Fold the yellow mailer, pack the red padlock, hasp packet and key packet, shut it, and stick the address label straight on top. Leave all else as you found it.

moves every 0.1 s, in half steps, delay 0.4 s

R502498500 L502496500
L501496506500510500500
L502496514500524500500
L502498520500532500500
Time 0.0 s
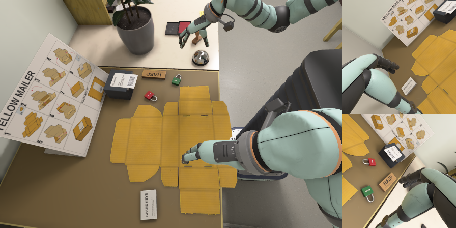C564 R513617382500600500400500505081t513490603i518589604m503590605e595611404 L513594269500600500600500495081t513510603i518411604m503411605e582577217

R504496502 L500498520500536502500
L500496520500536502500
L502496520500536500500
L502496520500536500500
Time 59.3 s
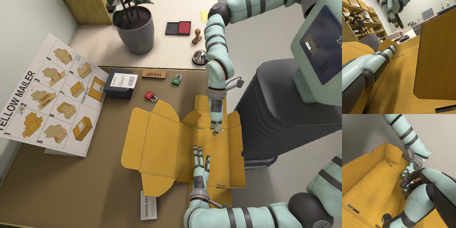C564 R527644311500600491485491402040t513503597i513576598m505536563e539607411 L519669274530585544524538411024t546413562i522380582m504371586e579629241

R496498571494496501500
R500498531
hold
hold
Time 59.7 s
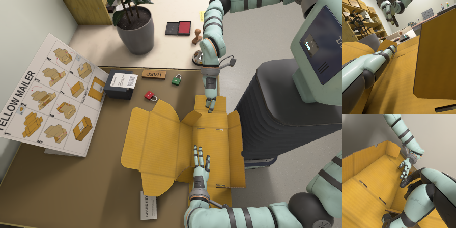C564 R525641332499599486488486402040t513503597i513576598m505536563e543608431 L519669274530585544524538411024t546413562i522380582m504371586e579629241

hold
hold
R504498503
hold
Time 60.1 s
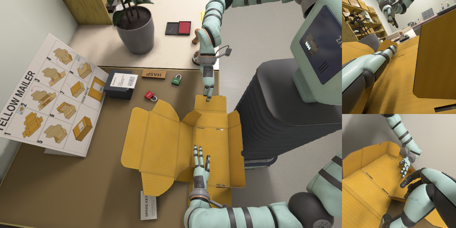C564 R524641341499599483490483402040t513503597i513576598m505536563e547608440 L519669274530585544524538411024t546413562i522380582m504371586e579629241

hold
L502474502
L502450502
R504496503 L504442501
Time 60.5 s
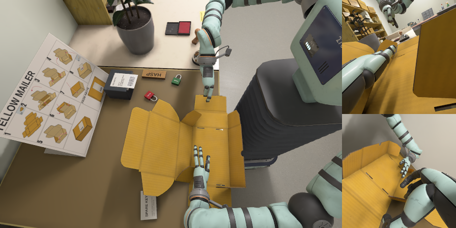C564 R524641340499599484490484402040t513503597i513576598m505536563e547608440 L519669274530585544524538411024t546413562i522380582m504371586e579629241

L504440503497500504500
L507440506488504510500
L511442508478506516500
L512450511473506521500
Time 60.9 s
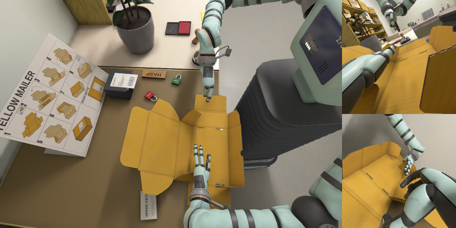C564 R524641340499599484490484402040t513503597i513576598m505536563e547608440 L519662274530585544523538410024t546413562i522380582m504371586e580627239

L512456513471506523500e511486484
L512458513471506521500
L512460511473506521500
L512460511473506523500
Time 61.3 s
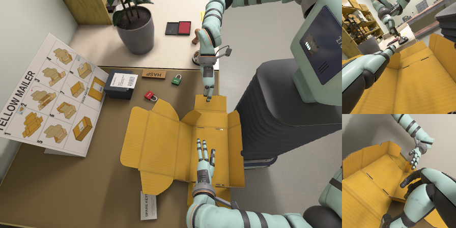C564 R524641340499599484490484402040t513503597i513576598m505536563e547608440 L520650274523592532518528406024t546413562i522380582m504371586e583623233

L510462510473506521500
L509476508483504511500
L505492503495502503500
L502496500
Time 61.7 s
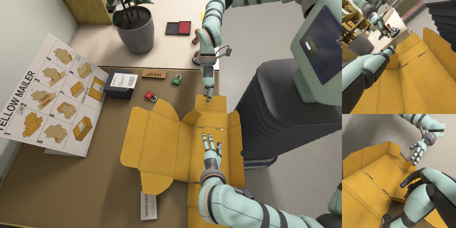C564 R524641340499599484490484402040t513503597i513576598m505536563e547608440 L521642276507599510510509401024t546413562i522380582m504371586e585619229

hold
hold
hold
L504496503
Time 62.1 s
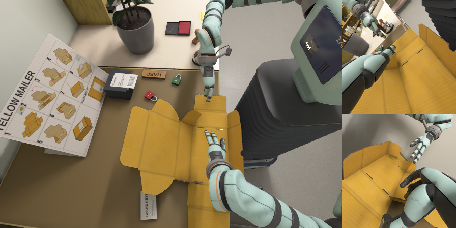C564 R524641341499599484490484402040t513503597i513576598m505536563e547608440 L522639276500600499507499400024t546413562i522380582m504371586e585615227

hold
L504496503
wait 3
Lt509507504i498503504m500506506
Lt520528517i495513512m499538520
Lt512553532i492523518m500576507
